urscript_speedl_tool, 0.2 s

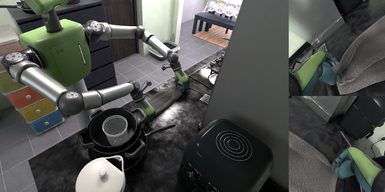R 6 777 620, 0 100 0, 68 0 -73, 0, tips 16 35 124, 22 49 125, 7 49 126, -13 47 122, -28 49 110. L 228 783 887, 1 100 -1, -63 2 78, 32, tips 16 -27 124, 20 -73 125, 4 -74 125, -13 -70 122, -27 -72 109. Camera 1659, -2 69 72, 100 3 0

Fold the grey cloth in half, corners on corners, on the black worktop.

speedl(in_tool([0.000, 0.000, 0.000, 0.00, 0.00, 0.00]), a=5) # right
rq_move(255) # right
set_thumb([0.000, 0.000, 0.000]) # right
set_index([0.000, 0.000, 0.000]) # right
set_middle([0.000, 0.000, 0.000]) # right
set_ring([0.000, 0.000, 0.000]) # right
set_little([0.000, 0.000, 0.000]) # right
speedl(in_tool([0.001, -0.001, -0.029, 0.00, 0.00, 0.00]), a=5) # left
rq_move(162) # left
set_thumb([-0.001, 0.016, -0.001]) # left
set_index([0.003, -0.003, 0.000]) # left
set_middle([0.000, 0.000, 0.000]) # left
set_ring([0.000, -0.009, -0.003]) # left
set_little([-0.003, -0.014, 0.000]) # left
